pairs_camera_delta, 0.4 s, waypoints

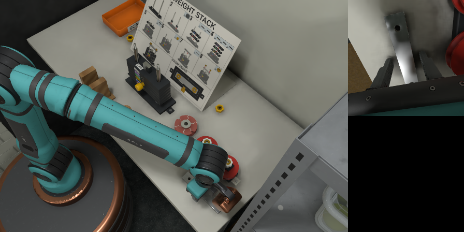R 91 237 1010, 0 52 85, 72 -59 36, 54. Camera 1001, 0 -52 -85

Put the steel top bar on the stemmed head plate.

position x=+0 y=-1 z=+0 rotation rx=+0.0 ry=-0.1 rz=+0.1 grip=-39
